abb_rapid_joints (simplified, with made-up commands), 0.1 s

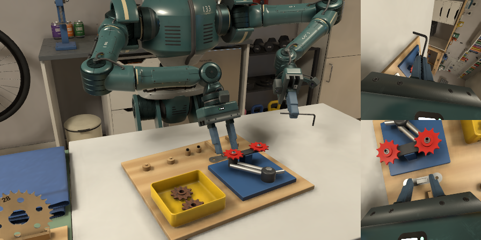R joints 71 24 -88 106 -137 82 76, 492 -28 840, 49 7 -87, 14 -99 0, 40. L joints 104 57 -126 126 9 -40 4, 515 160 926, 80 -35 -49, 45 -19 87, 3. Torso joints 347. Base. Camera 1187 -393 1271, -87 29 -41, 32 95 -1
T_ROB_R: MoveAbsJ [71.3,23.9,-87.7,105.8,-136.7,81.5,75.9], v10, fine, tool0;
T_ROB_R: g_MoveTo 40.1;
T_ROB_L: MoveAbsJ [103.8,56.9,-126.1,125.8,9.2,-39.7,3.7], v10, fine, tool0;
T_ROB_L: g_MoveTo 3.0;
Set_torso [346.6];
Set_base [0.0,0.0,0.0];

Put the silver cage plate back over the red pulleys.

T_ROB_R: MoveAbsJ [70.8,23.8,-88.0,104.9,-137.3,80.6,75.7], v60, fine, tool0;
T_ROB_L: g_MoveTo 0.4;
Set_base [-0.1,-0.1,0.0];
